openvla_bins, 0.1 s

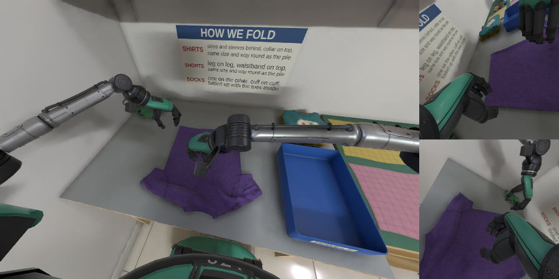R -29 74 471, 1 64 77, -79 -46 40, 39, tips 15 20 124, 21 73 125, 4 73 125, -12 73 122, -28 76 109. L -171 -65 595, 2 65 76, -93 29 -23, 38, tips 15 -20 125, 21 -73 125, 4 -74 126, -12 -74 122, -27 -76 110. Base. Head 9 43. Camera 529, -2 -65 -76

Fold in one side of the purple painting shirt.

115 130 129 128 126 126 104 128 128 128 128 128 128 128 128 128 128 128 128 128 128 128 129 126 134 131 129 130 102 128 128 128 128 128 128 128 128 128 128 128 128 128 128 128 128 128 128 128 128
